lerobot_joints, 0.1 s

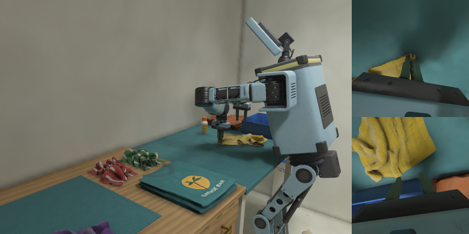R joints 84 51 -75 121 -105 95 -22, 397 -222 921, -1 -1 -100, 100 0 -1, 45. L joints 100 17 -109 100 78 -70 -3, 411 36 832, 0 0 -100, 100 1 0, 5. Torso joints 467. Base. Camera -391 1504 1381, 60 -76 -24, -78 -62 2
{"right_j1.pos": 83.6, "right_j2.pos": 50.9, "right_j3.pos": -74.5, "right_j4.pos": 121.2, "right_j5.pos": -105.5, "right_j6.pos": 95.1, "right_j7.pos": -22.3, "right_grip.pos": 41, "left_j1.pos": 100.4, "left_j2.pos": 16.8, "left_j3.pos": -109.2, "left_j4.pos": 99.9, "left_j5.pos": 77.6, "left_j6.pos": -70.4, "left_j7.pos": -2.6, "left_grip.pos": 5, "t1.pos": 466.9, "forward.pos": 0.0, "left.pos": 0.0, "turn_left.pos": 0.0}

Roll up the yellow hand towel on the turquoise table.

{"right_j1.pos": 83.8, "right_j2.pos": 47.5, "right_j3.pos": -75.5, "right_j4.pos": 116.4, "right_j5.pos": -106.1, "right_j6.pos": 94.9, "right_j7.pos": -26.6, "right_grip.pos": 41, "left_j1.pos": 100.3, "left_j2.pos": 16.8, "left_j3.pos": -109.2, "left_j4.pos": 99.8, "left_j5.pos": 77.6, "left_j6.pos": -70.4, "left_j7.pos": -2.7, "left_grip.pos": 4, "t1.pos": 466.9, "forward.pos": 0.0, "left.pos": 0.0, "turn_left.pos": 0.0}
